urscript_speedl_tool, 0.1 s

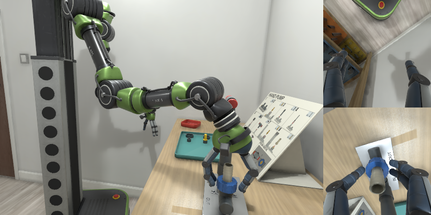R 175 269 435, 0 100 0, -90 0 43, 54, tips 0 -36 145, 12 35 146, -12 35 146. L -75 415 1297, 0 100 0, -59 0 81, 126, tips 0 75 145, 12 -74 147, -12 -74 147. Camera 1103, 1 18 98, 100 -3 0

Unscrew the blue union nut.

speedl(in_tool([-0.003, 0.008, -0.006, 0.00, 0.00, 0.00]), a=5) # right
rq_move(154) # right
set_thumb([0.000, 0.043, 0.000]) # right
set_index([0.000, -0.044, 0.000]) # right
set_middle([0.000, -0.044, 0.000]) # right
speedl(in_tool([0.000, 0.000, 0.000, 0.00, 0.00, 0.00]), a=5) # left
rq_move(0) # left
set_thumb([0.000, 0.000, 0.000]) # left
set_index([0.000, 0.000, 0.000]) # left
set_middle([0.000, 0.000, 0.000]) # left
